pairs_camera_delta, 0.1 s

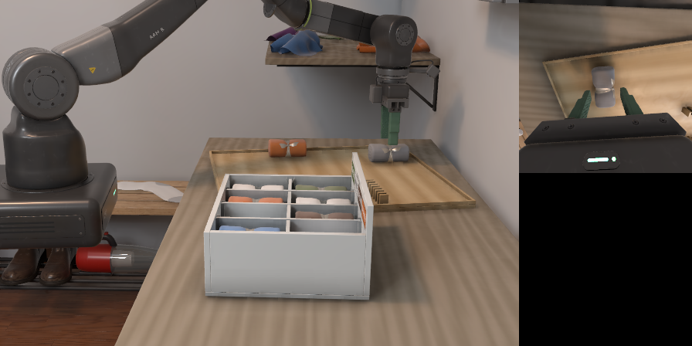R 286 -81 1545, 0 96 28, 8 28 -96, 54. Base. Camera 419, 0 -96 -28

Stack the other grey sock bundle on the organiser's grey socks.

position x=+1 y=+18 z=+5 | base forward=+0 left=+0 turn_left=+0.0
